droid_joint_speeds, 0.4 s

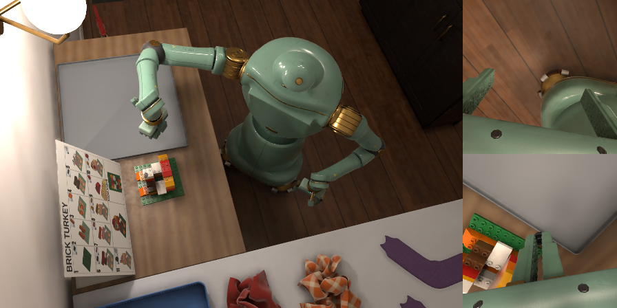R joints 129 61 -87 99 -129 136 77, 552 -346 912, -1 0 -100, -100 -4 1, 8. L joints -13 38 -12 129 53 -101 62, 286 292 495, 1 0 -100, -1 -100 0, 110. Torso joints 106. Base. Camera 1026 95 2122, -41 -12 -90, -49 87 11

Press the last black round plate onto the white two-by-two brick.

[0.02, -0.61, -0.02, -0.90, -0.15, 0.07, 0.37, 1.00, 0.00, 0.00, 0.00, 0.00, 0.00, 0.00, 0.00, 0.00, 0.000, 0.000, 0.000, 0.000]
